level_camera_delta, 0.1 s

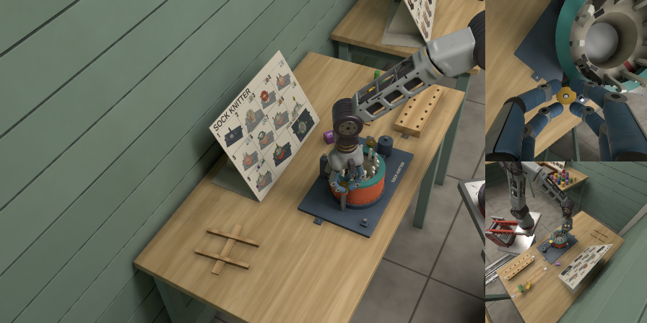R 168 1196 1025, 0 100 0, 97 0 22, 10, tips 18 -13 146, 18 13 146, -18 12 146, -18 -12 146. Camera 1335, -7 72 69, 99 10 0

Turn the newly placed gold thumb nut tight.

R500495499500445500510t500496501i500505501m500506501r500494501
